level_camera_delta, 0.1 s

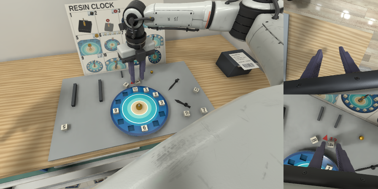R -20 429 428, 0 100 0, 89 0 45, 32. L -498 349 127, 0 100 0, -82 0 -57, 50. Base. Head -32 52. Camera 476, 0 79 62, 100 0 0

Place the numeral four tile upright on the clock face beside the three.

R500515500500499500481 L500500500 B500500500
